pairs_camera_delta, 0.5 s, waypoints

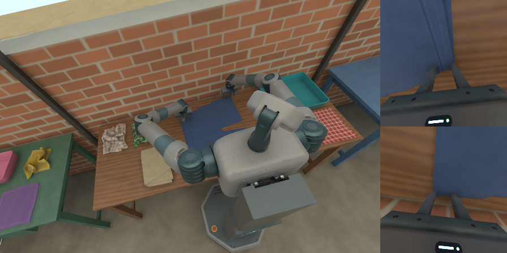R 320 -258 1559, 5 33 94, -97 25 -3, 48. L -46 -63 1479, 5 33 94, -97 25 -4, 48. Base. Camera 1198, -11 -55 -83

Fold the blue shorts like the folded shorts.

R: position x=-3 y=+2 z=+2 rotation rx=-0.1 ry=+0.0 rz=+0.0 grip=-13 | L: position x=+4 y=+1 z=+3 grip=-10 | base forward=+0 left=+0 turn_left=+0.0
